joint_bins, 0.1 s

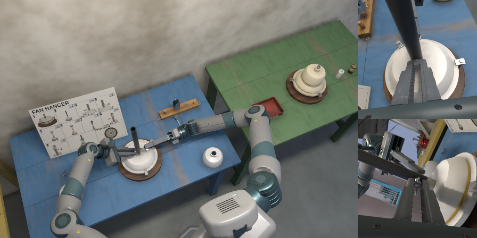R joints 56 50 -94 88 21 39 -66, 625 -119 131, 31 95 0, 24 -8 -97, 14. L joints 77 21 -94 71 -54 59 -77, 650 -47 132, -22 -68 -70, -94 34 -4, 12. Torso joints 686. Base. Camera 36 244 1655, 34 -34 -88, -68 -73 2

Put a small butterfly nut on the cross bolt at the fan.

128 128 128 128 128 128 128 0 128 128 128 128 128 128 128 0 128 128 128 128
